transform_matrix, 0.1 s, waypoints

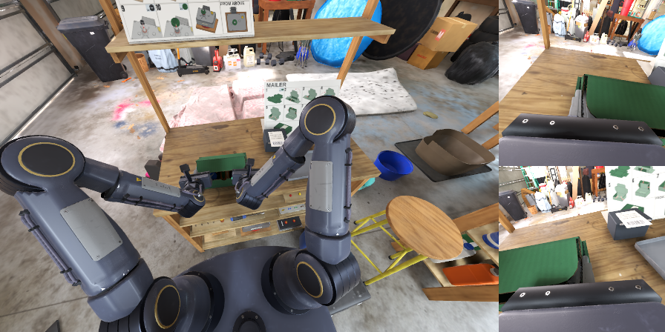R 497 -87 987, 91 -9 -41, -13 -99 -7, 2. L 513 110 990, 92 -4 -40, -2 -100 6, 2. Base. Head -12 52. Camera 47 -15 1561, 61 -12 -79, -20 -98 0
right matrix: 0.399 -0.129 0.908 0.497 -0.115 -0.989 -0.090 -0.087 0.910 -0.068 -0.410 0.987; gripper: 0.002
left matrix: 0.403 -0.018 0.915 0.513 0.044 -0.998 -0.039 0.110 0.914 0.056 -0.401 0.990; gripper: 0.002
base: 0.000 0.000 0.000
head: -0.202 0.902

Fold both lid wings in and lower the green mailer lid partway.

right matrix: 0.408 -0.135 0.903 0.497 -0.117 -0.989 -0.095 -0.087 0.906 -0.067 -0.419 0.988; gripper: 0.000
left matrix: 0.409 -0.012 0.912 0.513 0.050 -0.998 -0.035 0.110 0.911 0.060 -0.408 0.990; gripper: 0.020
base: 0.000 0.000 -0.001
head: -0.198 0.896
